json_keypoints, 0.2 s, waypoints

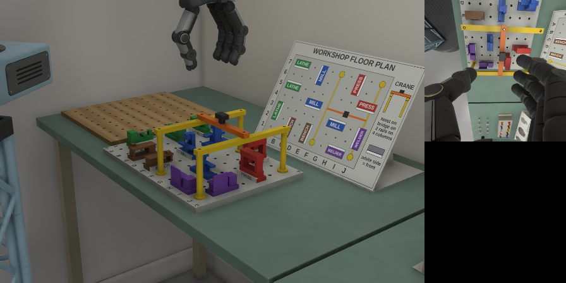R 362 -391 282, 4 -3 -100, 78 -62 5, 67, tips 0 -46 176, 30 45 179, 0 44 178, -30 45 179. Camera -813 -743 539, 90 26 -35, 28 -96 0
{"arm": {"points": [357.2, -387.3, 401.5, 328.2, -363.8, 279.6, 396.1, -417.3, 283.8], "thumb": [0.0, -45.8, 176.2], "index": [30.3, 44.6, 178.6], "middle": [0.0, 44.1, 178.5], "ring": [-30.3, 44.6, 178.5]}}

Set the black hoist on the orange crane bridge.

{"arm": {"points": [342.7, -367.1, 413.5, 312.0, -342.0, 291.7, 382.1, -397.2, 295.4], "thumb": [0.0, -47.6, 176.2], "index": [30.3, 46.0, 178.6], "middle": [0.0, 44.7, 178.4], "ring": [-30.3, 45.9, 178.5]}}
